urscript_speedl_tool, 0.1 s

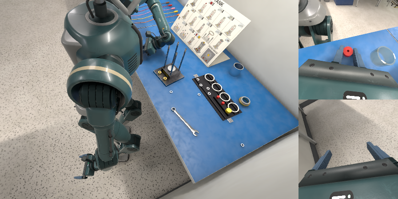R -344 1090 187, -82 57 1, 1 0 100, 110. L -20 650 765, -81 58 8, 10 1 99, 29. Base. Camera 1568, 7 84 55, 100 -9 0

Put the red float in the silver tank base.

speedl(in_tool([0.000, 0.000, 0.000, 0.00, 0.00, 0.00]), a=5) # right
rq_move(0) # right
speedl(in_tool([0.065, -0.013, -0.081, 0.21, 0.01, -0.15]), a=5) # left
rq_move(200) # left
set_base([0.000, 0.000, 0.00])
